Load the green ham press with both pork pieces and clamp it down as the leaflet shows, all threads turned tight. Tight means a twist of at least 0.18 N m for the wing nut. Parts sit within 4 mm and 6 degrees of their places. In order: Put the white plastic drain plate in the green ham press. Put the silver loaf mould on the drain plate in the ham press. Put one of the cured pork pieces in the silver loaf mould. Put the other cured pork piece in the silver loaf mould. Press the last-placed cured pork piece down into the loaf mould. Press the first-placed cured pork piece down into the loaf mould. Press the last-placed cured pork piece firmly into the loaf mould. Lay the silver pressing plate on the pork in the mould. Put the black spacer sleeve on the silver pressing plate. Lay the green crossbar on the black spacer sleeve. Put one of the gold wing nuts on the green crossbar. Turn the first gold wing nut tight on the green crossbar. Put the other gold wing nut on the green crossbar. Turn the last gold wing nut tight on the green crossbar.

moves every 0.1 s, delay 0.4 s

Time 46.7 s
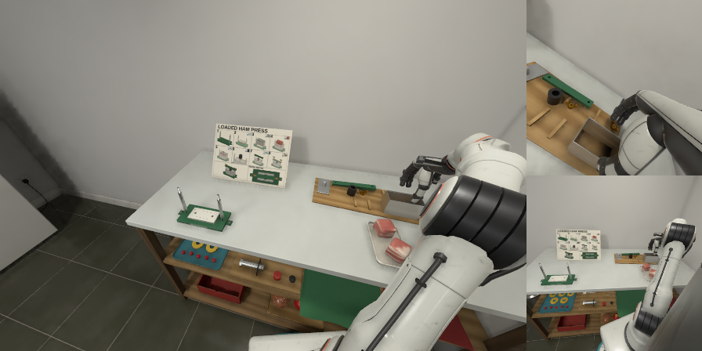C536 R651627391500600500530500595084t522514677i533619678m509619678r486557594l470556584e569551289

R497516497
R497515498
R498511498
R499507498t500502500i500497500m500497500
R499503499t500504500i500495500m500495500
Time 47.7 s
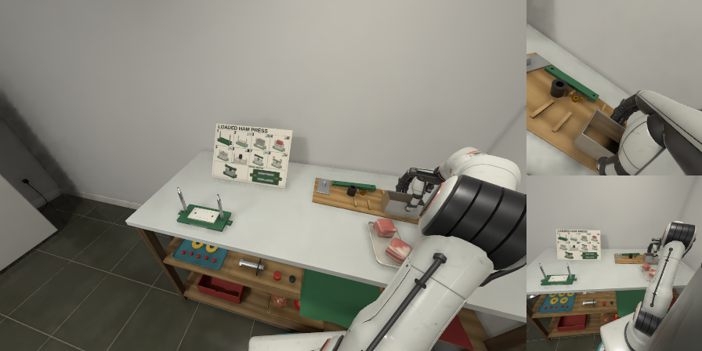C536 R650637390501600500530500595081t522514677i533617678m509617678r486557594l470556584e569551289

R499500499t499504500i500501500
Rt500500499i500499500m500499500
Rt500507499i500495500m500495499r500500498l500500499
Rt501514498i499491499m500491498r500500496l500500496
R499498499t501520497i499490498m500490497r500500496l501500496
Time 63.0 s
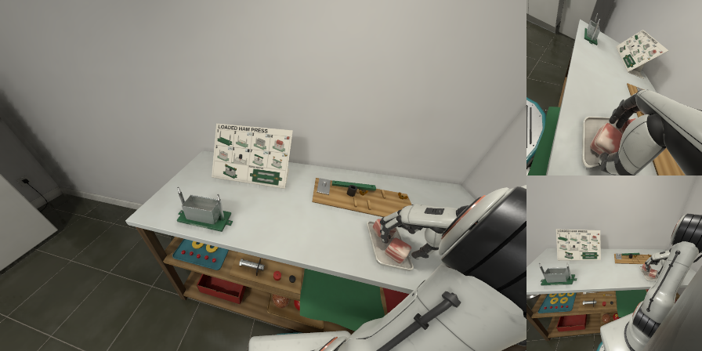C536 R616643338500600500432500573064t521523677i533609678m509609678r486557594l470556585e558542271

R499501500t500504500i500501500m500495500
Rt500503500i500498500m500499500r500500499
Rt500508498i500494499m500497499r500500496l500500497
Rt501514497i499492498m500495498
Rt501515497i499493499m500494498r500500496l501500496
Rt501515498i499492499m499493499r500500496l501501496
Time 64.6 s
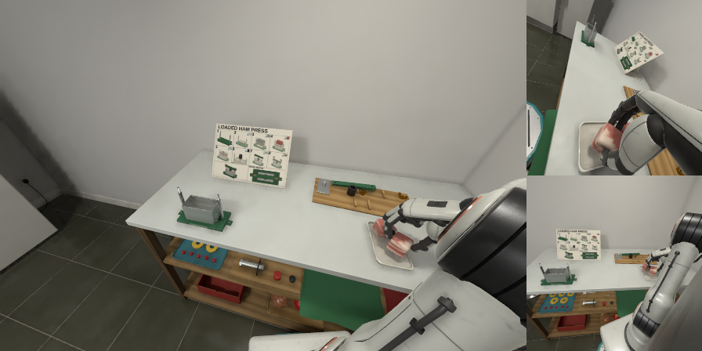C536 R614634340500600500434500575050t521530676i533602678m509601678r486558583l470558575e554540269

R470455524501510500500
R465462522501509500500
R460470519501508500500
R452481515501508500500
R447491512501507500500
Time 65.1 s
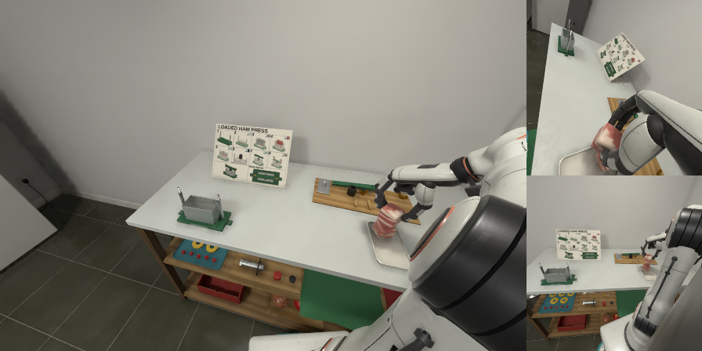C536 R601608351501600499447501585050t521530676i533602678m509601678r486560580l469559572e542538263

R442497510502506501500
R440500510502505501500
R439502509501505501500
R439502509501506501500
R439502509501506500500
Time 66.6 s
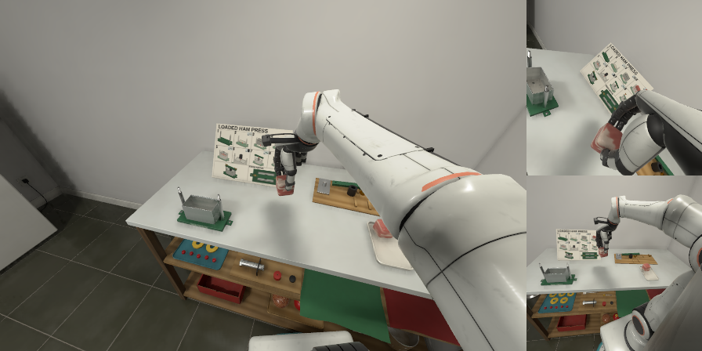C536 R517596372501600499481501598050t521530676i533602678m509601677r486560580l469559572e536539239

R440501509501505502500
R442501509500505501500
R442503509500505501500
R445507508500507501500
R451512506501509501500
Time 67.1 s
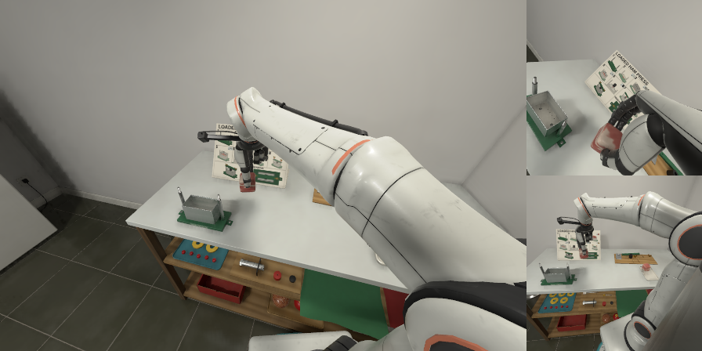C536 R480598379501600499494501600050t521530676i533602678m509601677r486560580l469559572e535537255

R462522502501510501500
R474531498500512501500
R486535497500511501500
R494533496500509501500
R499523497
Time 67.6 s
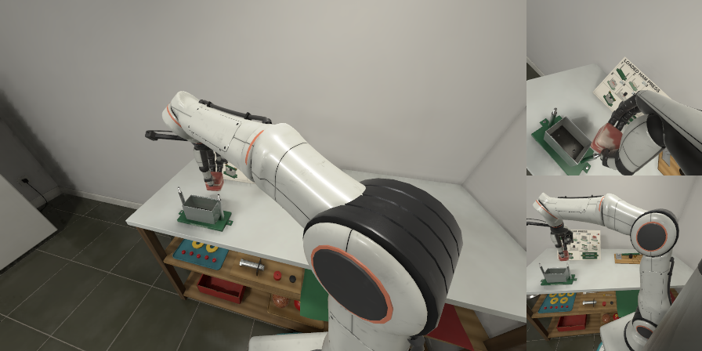C536 R452600383501600499505501600050t521530676i533602678m509601677r486560580l469559572e520540273

R501512498
R501504499501500500500
hold
R501499499
R502499499
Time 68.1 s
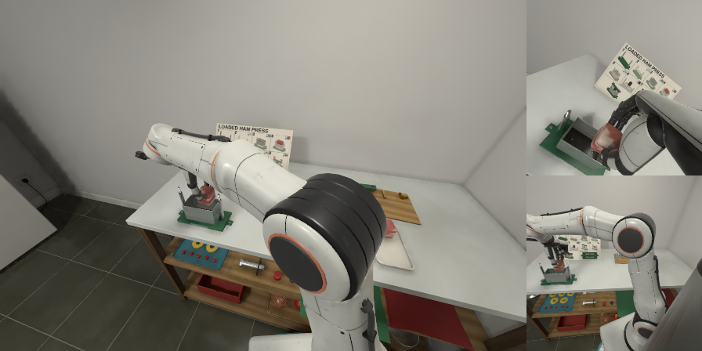C536 R442617383500600499524501597050t521530676i533602678m509601677r486560580l469559572e513543278

hold
hold
hold
hold
hold
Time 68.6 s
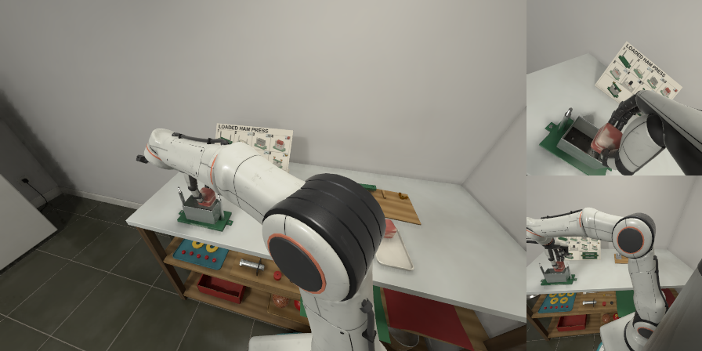C536 R442620383500600500524500597050t521530676i533602678m509601677r486560580l469559572e512542278

hold
R501499498499501500500
R501500496
R501502496
R501503498
R501504499
R501505499
R501504499
R501504499t500514497r499502499
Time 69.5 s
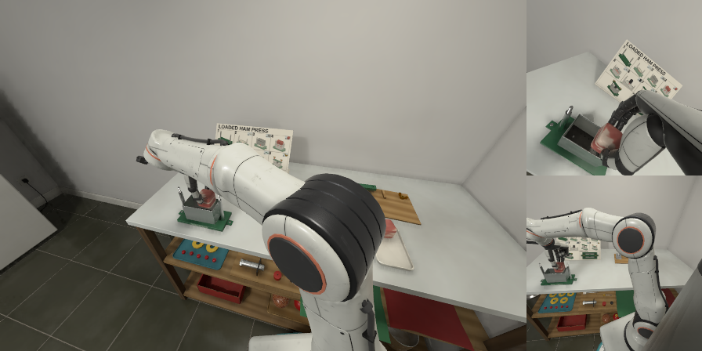C536 R442620382500600499525501597050t521530676i533602678m509601677r486560580l469559572e512542278

R502504499
R502504499
R501504499
R501504500
R501504500
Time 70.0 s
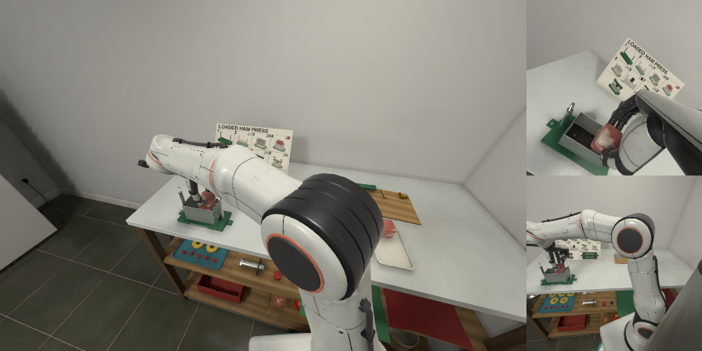C536 R442624382501600499525501597050t521530676i533602678m509601677r486561579l469559572e512543278

R501504499
R501504499
R501504499
R501504499
R501504499
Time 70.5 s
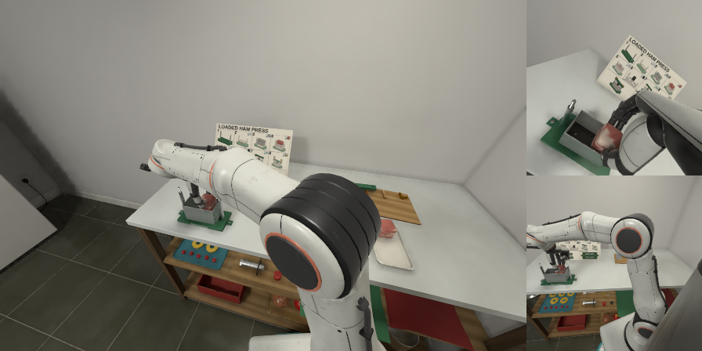C536 R442627382501600499525501597050t521530676i533602678m509601678r485561579l469559572e512543278

R501504499
R501504499
R501498499
hold
hold
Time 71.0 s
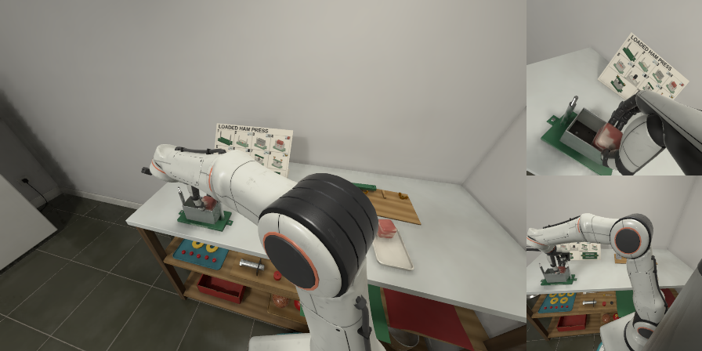C536 R442630382501600499525501597050t521530676i533602678m509601678r485561579l469559572e511543279

hold
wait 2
R501499500t501509499i500496499m500496499
Rt500502500i500499500m500499500l500501500
Rt500499500i500501500m500501500l500500501
Rt500499500i500502500m500502500l500499500
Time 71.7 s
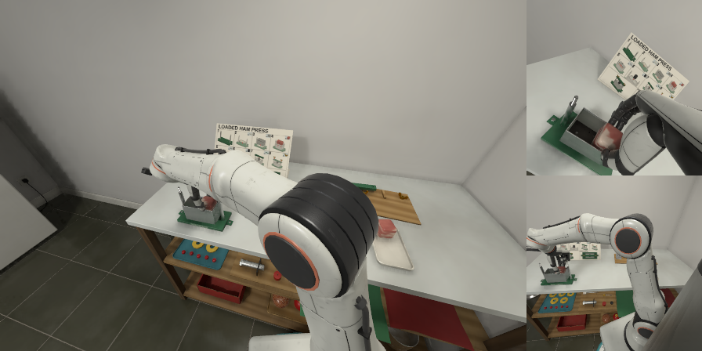C536 R442630382500600499525501597050t521530676i533602678m509601677r485561579l469559572e511543279

Rt500499500i500502500m500503500l501499500
Rt500499500i500503500m500503500l501500500
Rt500497500i500505500m500507501r500499502l501500502
Rm500508501r501495505l502496504
Rm500508501r500499507l501499506
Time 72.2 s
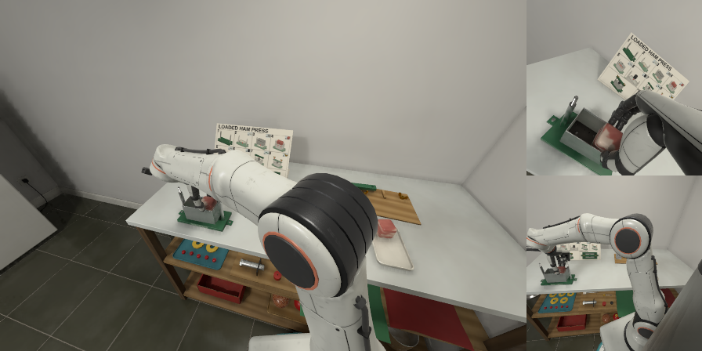C536 R442630382501600499525501597054t521527677i533603678m509602677r485561579l468559572e511543279

Rt501499500i500501500m500507501r500499505l501497506
R501498499m500506501r500499509l501499507
R501493499m501500500l501499506
R501487499m500497500r500498504l501500503
R502482499501500501500r500500502l500500501
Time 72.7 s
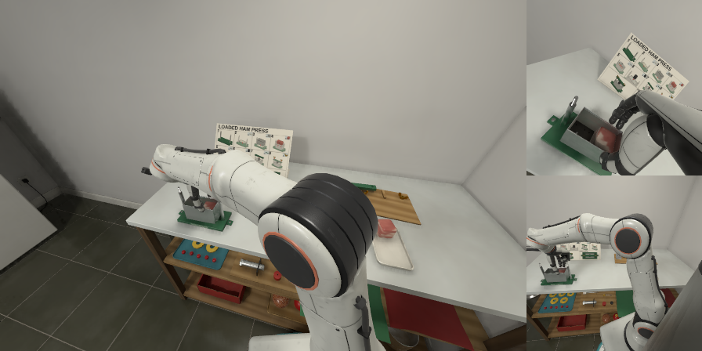C536 R442630382501600499525501597062t521525677i534608678m509607677r486558584l469556577e511543279

R502480499
R501482499
R501487499
hold
hold
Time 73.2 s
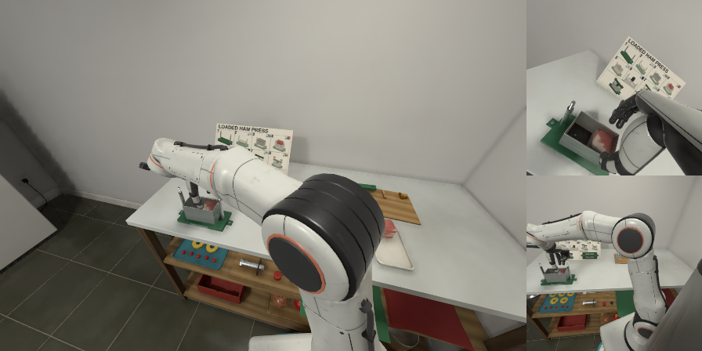C536 R442624382500600500525500597063t521524677i534609678m509609678r486557593l470555584e512543278

R501499500
hold
hold
hold
hold
hold
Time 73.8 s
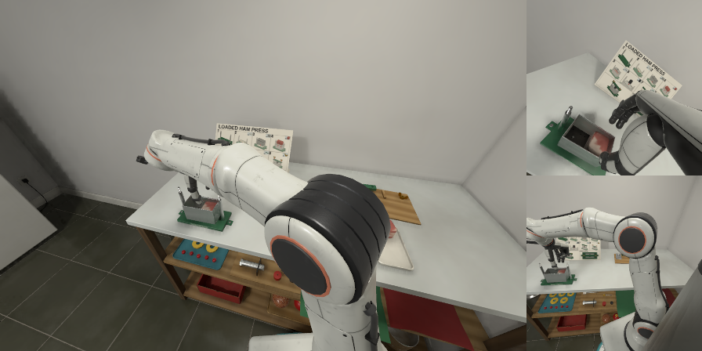C536 R442620382500600500525500597063t521524677i534609678m509609678r486557594l469555584e513542277

R502499499
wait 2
R508499498t500499500i500501500m500501500
R517500497500499500500t500496500i500504500m500504500
R531501496
R543502495500498500500t500497500
R554503494500497500500
R560503493500497500500
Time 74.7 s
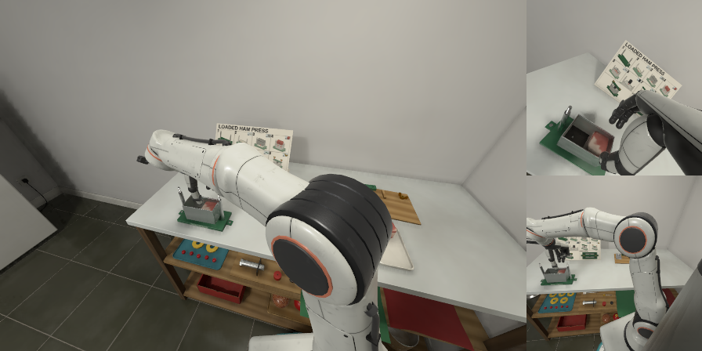C536 R443620381500600500525500597064t521524677i534609678m509609678r486557594l469555584e514542276

R562504492500498500500
R562504492500498499500
R562504493500498499500
R563504493500498499500
R563504493500498499500
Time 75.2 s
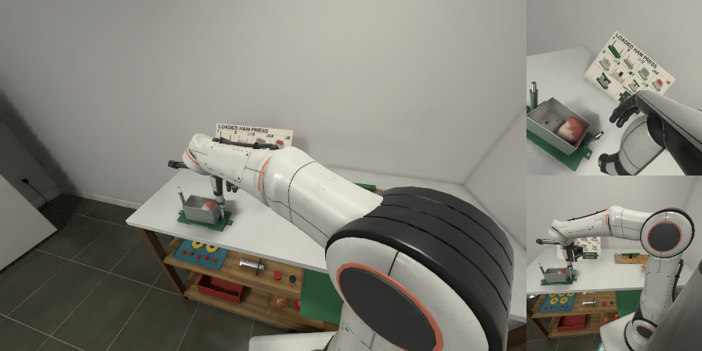C536 R467622379499600500520500598071t521520677i534613678m509613678r486557594l469555584e528538265

R562504493500498499500
R563504493500498499500
R562504493500498499500
R562504493500497499500
R563504493
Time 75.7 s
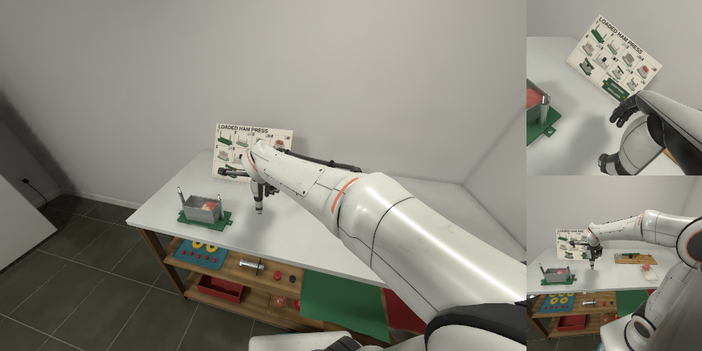C536 R496624375499600500516500599071t521520677i534613678m509613678r486557594l469555584e538538248

R563504493500498498500
R562505493500497498500
R563506493500497498500
R563505493500498499500
R562505493500498499500
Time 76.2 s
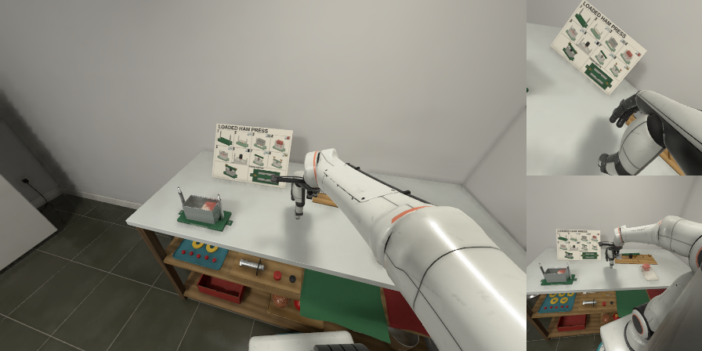C536 R530627371498600500511500599071t521520677i534613678m509613678r486557594l469555584e534539237

R561505493500497498500
R562505493500497498500
R562505493499498498500
R561505493499498499500
R561505493499497499500
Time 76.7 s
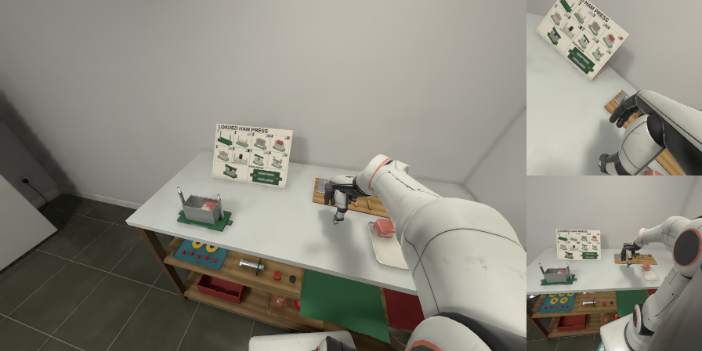C536 R564630367498600500506500600071t521520677i534613678m509613678r486557594l469555584e528538244

R556505494
R547504495500498498500
R533502496
R520501497
R509500499500500499500
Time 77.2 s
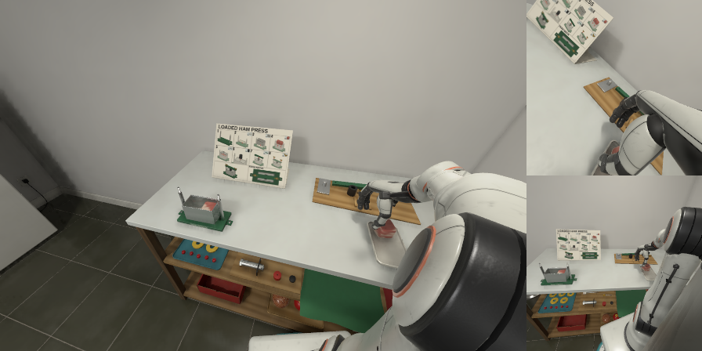C536 R600633363499600500500500600071t521520677i534613678m509613678r486557594l469555584e537537260

hold
hold
hold
hold
hold
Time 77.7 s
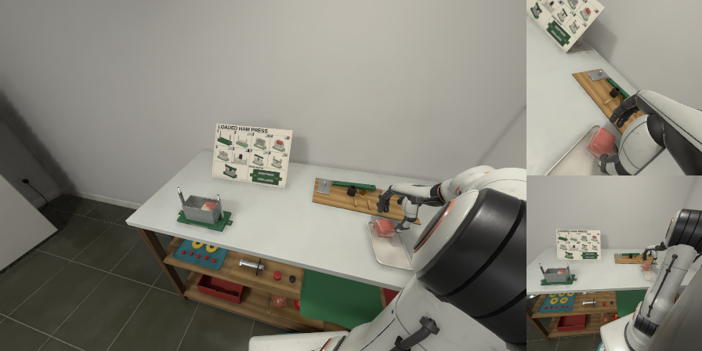C536 R617634361499600500498500600071t521520677i534613678m509613678r486557594l469555584e546539266

hold
R498500500
hold
hold
R499499499
hold
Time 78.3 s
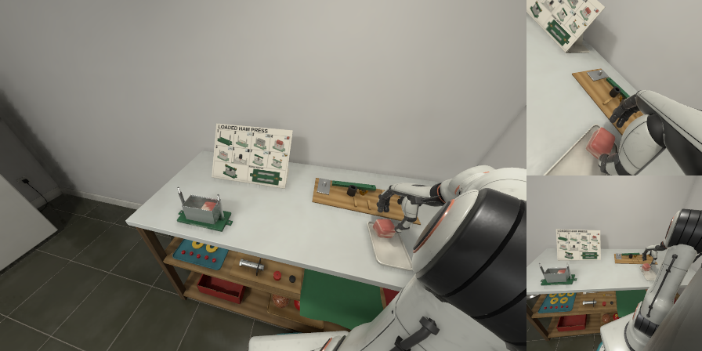C536 R617634361500600500498500600071t521520677i534613678m509613678r486557594l469555584e546538266

hold
R500501500500501500500
R500504500500502500500
R500508500499503500500
R500511500499504500500
R500513500500504500500
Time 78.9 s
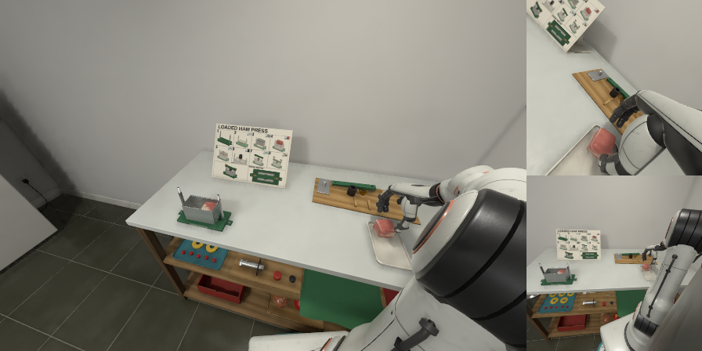C536 R616634361500600500498500600071t521520677i534613678m509613678r486557594l469555584e545538266

R500513500501503500500
R499510500
R499507500t500504500i500497500m500497500
R499504500500500499500t500506500i500495500m500495500
Ri500495500m500495500
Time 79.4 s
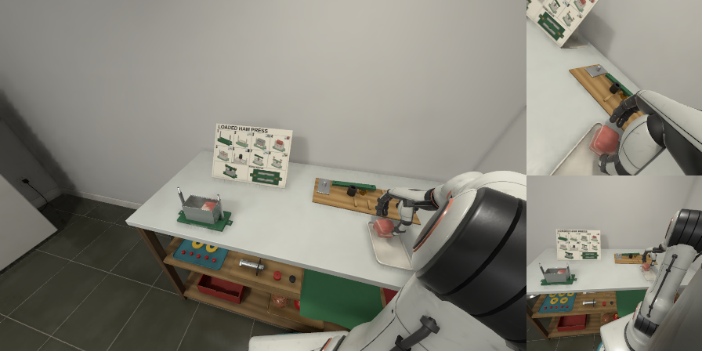C536 R616640361500600499504501600071t521520677i534613678m509613678r486557594l469555584e546539267

R500500499t500504500i500495500m500495500
R500501499t500504500i500495500m500495500
Ri500495500m500495500
R499501500t500504500i500495500m500495500
Rt500501500i500499500m500499500
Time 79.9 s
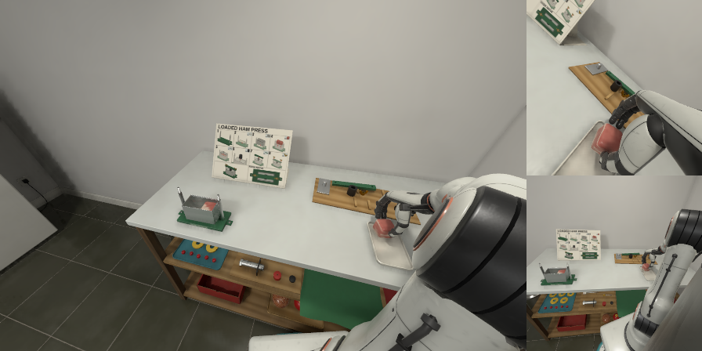C536 R616643362500600500505500600061t521526677i534608678m509608678r486557594l469555584e546539267

R499501499t500508499i500498500m500497499r500500498l501501498
Rt501513498i499495499m500495498r500500496l501501496
Rt501515498i499494499m500494498r500500496
R500501500t501515497i499492498m500492498r500500496l501501496
Rm500492498r500500496l501501497
R500499500r500501496l501501497
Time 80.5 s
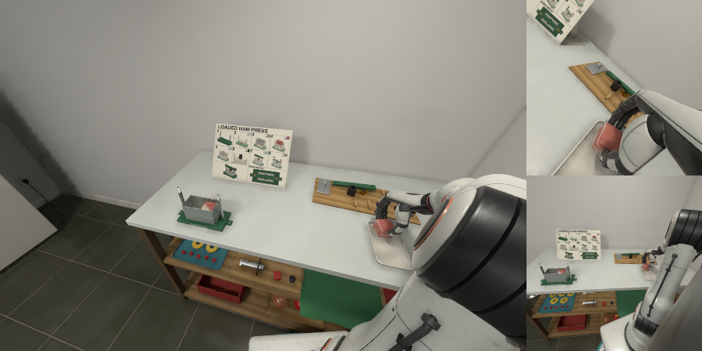C536 R616643361500600500505500600054t521528677i534603678m509604678r486557593l470555584e547539267

R499494500r500501496l500501497
R498487500
R492478502r499501496l500501497
R482472504500501500500
R469474508r500501497l500501497
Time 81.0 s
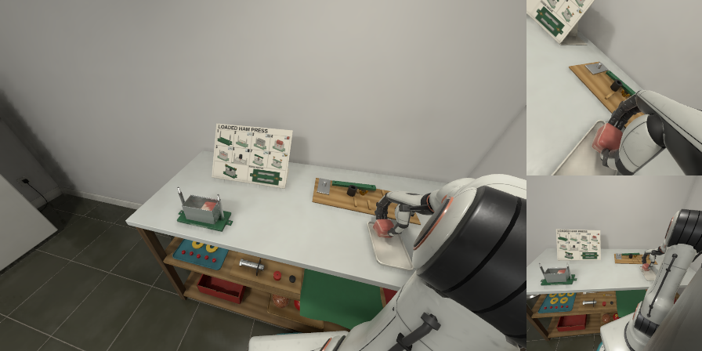C536 R616643361500600500505500600050t521531676i533601678m509602678r486557586l470557577e547539267

R457480511500502500500i500493499r500502498
R447487514500502500500
R442490515500502501500
R440492516500502501500r499502499
R440492516500502501500
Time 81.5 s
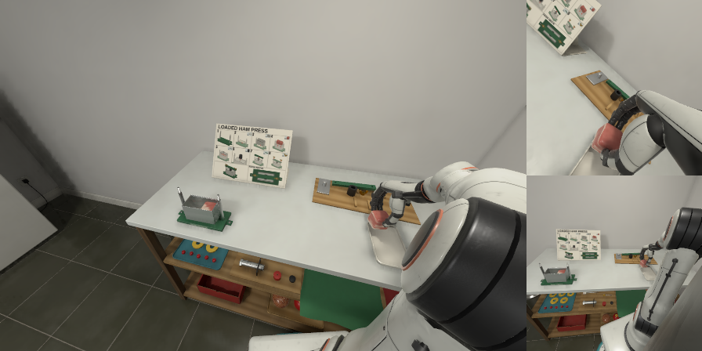C536 R609633364500600500506500600050t521531676i533601678m509602678r486558581l469559573e540538263

R439491515501502501500
R440491515501502501500
R440491513500502501500
R439492512500502501500
R438491511501502501500
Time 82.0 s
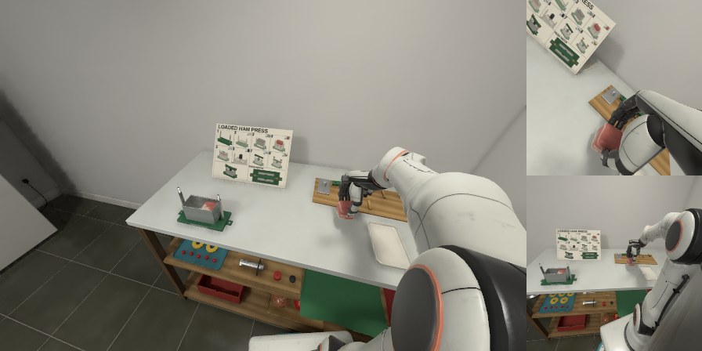C536 R579628372500600499511501599050t521531676i534601678m509602678r485561580l469559572e531537252

R438490510
R439491510500501502500
R439491510500502502500
R440491510
R440491510500501501500
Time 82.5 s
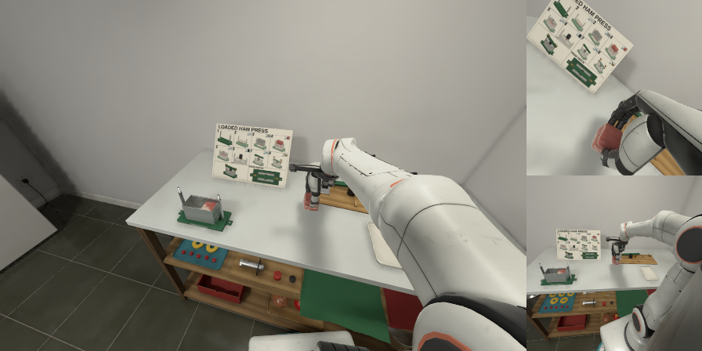C536 R542623380501600500515500599050t521531676i534601678m509602678r485561579l469559572e533538246

R440491510500501501500
R439491509500501502500
R439490509500501502500
R439491510500502501500
R440491510
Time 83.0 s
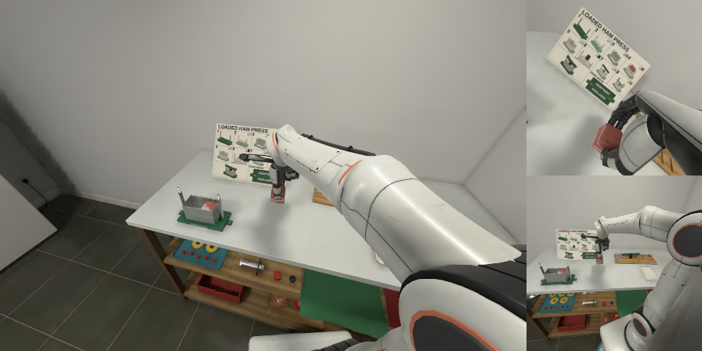C536 R509619386501600500518500598050t521531676i534601678m509602678r485561579l469559572e535537253

R440491509500501501500
R440491506500501502500
R440493502
R441496496500501501500t502514498
R441498490
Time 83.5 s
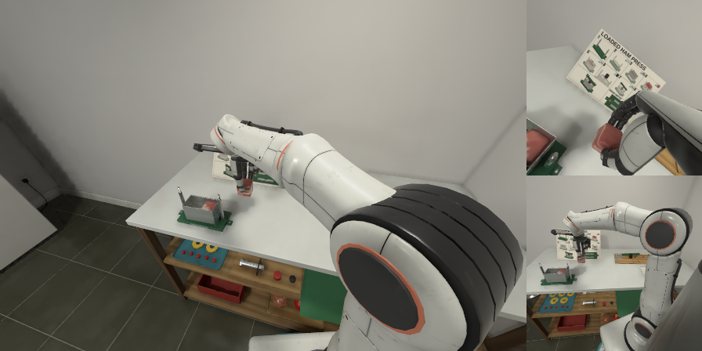C536 R479615391501600500521500598050t521531676i534601678m509602678r485561579l469559572e528538268

R445502485
R450505483500500501500
R461509486
R473511491500500501500
R486511495
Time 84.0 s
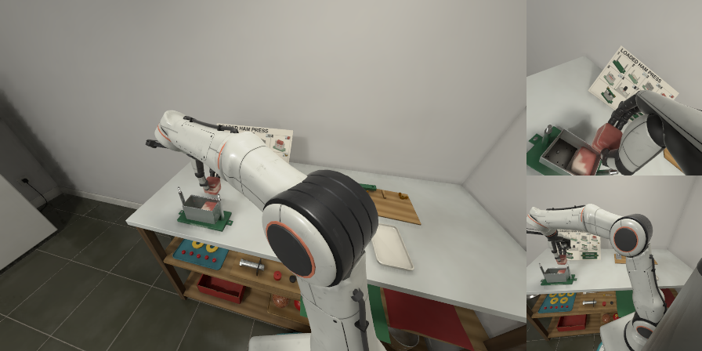C536 R443612391501600499524500597050t522531676i534601678m509602678r485561579l469559572e512543281

R496508497
R501504499
R502500499500500501500
hold
hold
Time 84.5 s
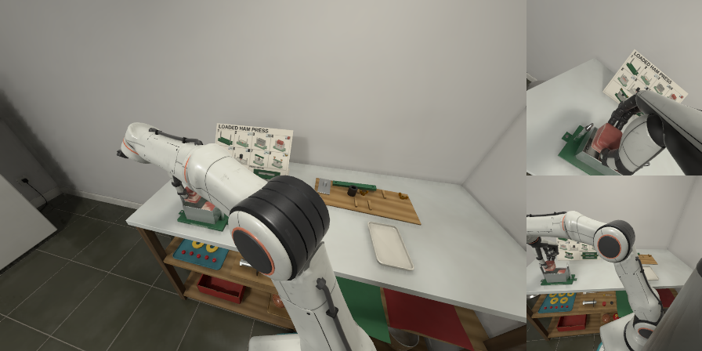C536 R427618386501600500524500597050t522531677i534601678m509602677r485561579l469559572e502548285

hold
hold
R502498499
hold
R502498499
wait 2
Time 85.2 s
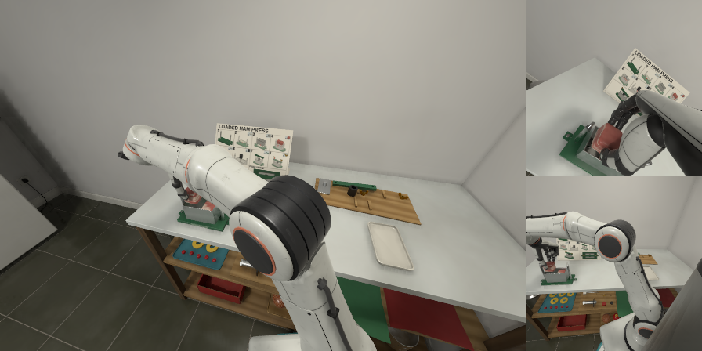C536 R427619386500600499524501597050t522531677i534601678m509602677r485561579l469559572e502548284

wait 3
Rt500514498
hold
hold
R501500499
R500502499501500500500
R500504499
R501504499
R502504499
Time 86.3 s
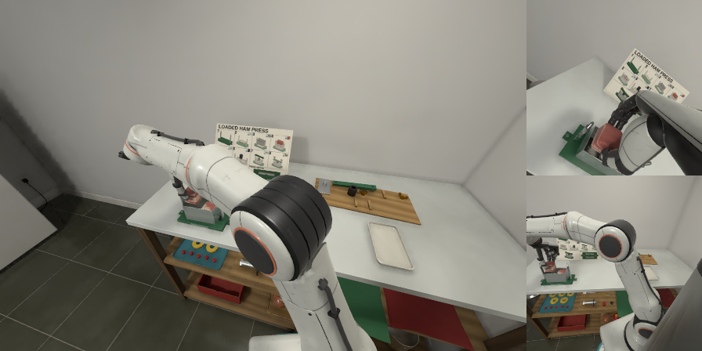C536 R427619386500600499524501597050t522530677i534601678m509602677r485561579l469559572e503548284

R501504499
R501504499
R501504499
R501504499
R501504499
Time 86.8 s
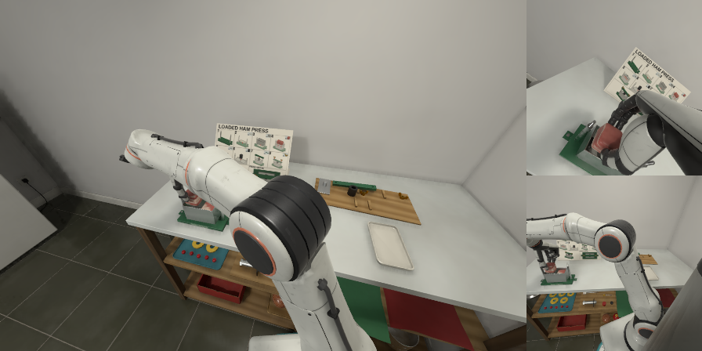C536 R427622386500600500524500597050t522530677i534601678m509602678r485561579l469559572e502548284

R501504499
R501504499
R501504499
R501504499
R501503499
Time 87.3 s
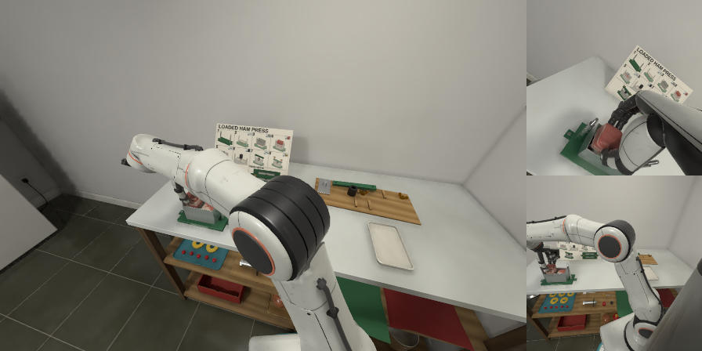C536 R427624386500600500524500597050t522530677i534601678m509602677r485561579l469559572e502548284

R502503499
R502504499
R501504499
R501504499
R501504499
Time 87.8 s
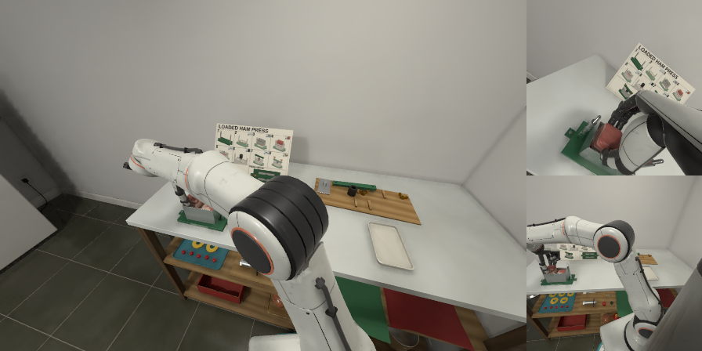C536 R427628386500600500524500597050t522530677i534601678m509602677r485561579l469559572e502548285

R501498499
Rt500515497m500495500
hold
hold
hold
